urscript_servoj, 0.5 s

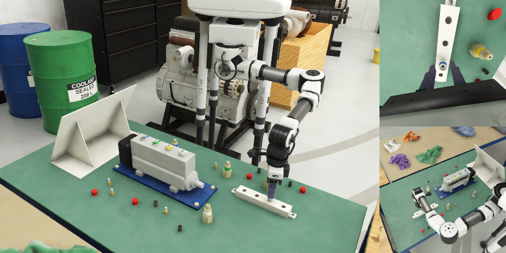R joints -79 92 100 98 90 80 67, 689 262 70, 0 0 -100, -100 -7 0, 35. Torso joints 668. Base. Camera 1612 250 809, -83 -26 -48, -30 95 1
servoj([-1.3778, 1.6007, 1.7370, 1.7177, 1.5627, 1.4038, 1.1645])
rq_move(173)
set_torso([0.668])
set_base([0.000, 0.000, 0.0000])

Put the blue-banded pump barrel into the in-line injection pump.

servoj([-1.3761, 1.5952, 1.7434, 1.7149, 1.5683, 1.3988, 1.1647])
rq_move(254)
